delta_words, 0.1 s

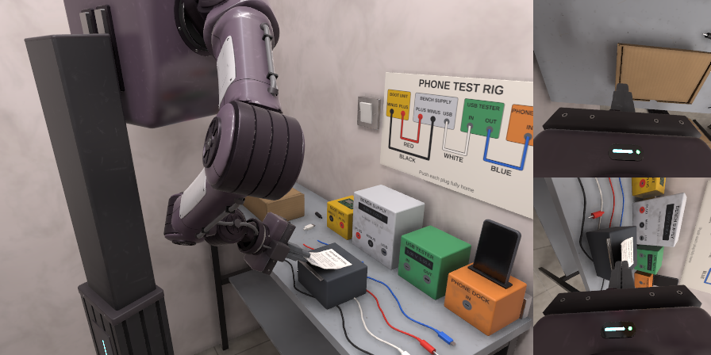R 56 435 679, 73 57 38, 51 -82 26, 0. L -59 398 1229, 0 100 0, 46 0 -89, 0. Base. Camera 546, -2 35 94, 100 5 0

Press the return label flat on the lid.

R left 1 up 26 tipaway 0 close 1 L right 0 tipaway 0 B500500500
